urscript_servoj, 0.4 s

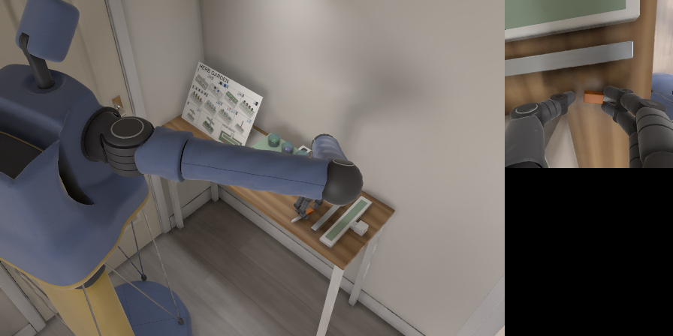R joints 87 76 -118 103 -59 -7 -39, 579 -617 25, 1 1 -100, -90 44 0, 47, tips 0 -35 177, 15 35 178, -15 34 178. Torso joints 825. Base. Camera -536 -935 1441, 61 32 -72, 47 -88 0
servoj([1.5233, 1.3210, -2.0626, 1.7906, -1.0342, -0.1266, -0.6731])
rq_move(177)
set_thumb([0.000, -0.035, 0.177])
set_index([0.015, 0.035, 0.178])
set_middle([-0.015, 0.034, 0.178])
set_torso([0.825])
set_base([0.000, 0.000, 0.0000])

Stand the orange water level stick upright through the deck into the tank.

servoj([1.5581, 1.3349, -2.0622, 1.8107, -1.0681, -0.1210, -0.6569])
rq_move(190)
set_thumb([0.000, -0.030, 0.177])
set_index([0.015, 0.031, 0.178])
set_middle([-0.015, 0.029, 0.178])
set_torso([0.824])
